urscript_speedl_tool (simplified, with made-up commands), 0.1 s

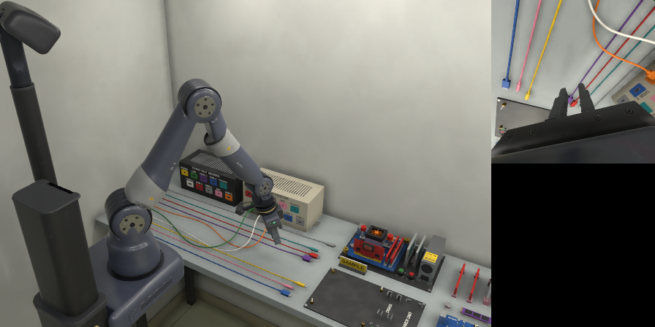R 90 942 1218, 25 96 6, -23 0 97, 23. Base. Camera 1825, 0 48 88, 100 1 0

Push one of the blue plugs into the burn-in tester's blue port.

speedl(in_tool([0.019, -0.174, -0.009, 0.18, 0.04, 0.65]), a=5)
rq_move(202)
set_base([0.000, 0.000, 0.00])
